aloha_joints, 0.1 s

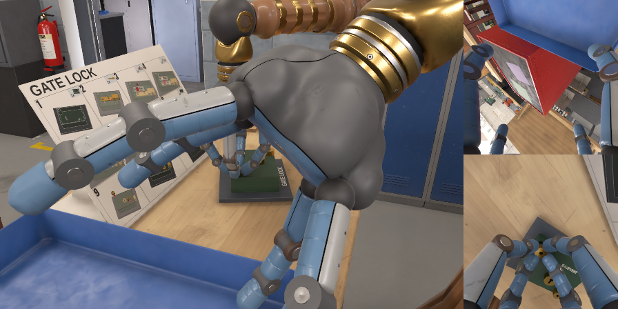R joints 19 22 -61 80 20 -91 136, 590 -5 917, -1 1 -100, -9 -100 -1, 16, tips 0 -17 177, 18 0 177, -1 18 178, -18 0 178. L joints 14 -14 10 120 0 -57 15, 586 482 1090, 69 32 -64, -49 -45 -75, 195, tips 0 110 179, 110 0 179, 0 -110 179, -110 0 179. Torso joints 660. Base. Camera 517 700 1274, 10 -90 -42, -99 -10 -2
[0.237, -0.242, 0.174, 2.103, 0.004, -0.992, 0.254, 1.00, 0.000, 0.110, 0.179, 0.110, 0.000, 0.179, 0.000, -0.110, 0.179, -0.110, 0.000, 0.179, 0.333, 0.387, -1.071, 1.402, 0.350, -1.594, 2.369, 0.08, 0.000, -0.017, 0.177, 0.018, 0.000, 0.177, -0.001, 0.018, 0.178, -0.018, 0.000, 0.178, 0.660, 0.000, 0.000, 0.000]

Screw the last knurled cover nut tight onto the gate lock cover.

[0.237, -0.241, 0.174, 2.102, 0.004, -0.993, 0.254, 1.00, 0.000, 0.110, 0.179, 0.110, 0.000, 0.179, 0.000, -0.110, 0.179, -0.110, 0.000, 0.179, 0.325, 0.385, -1.064, 1.398, 0.337, -1.587, 2.401, 0.01, 0.000, -0.010, 0.173, 0.007, -0.001, 0.172, 0.001, 0.006, 0.172, -0.005, 0.000, 0.171, 0.659, 0.000, 0.000, 0.000]
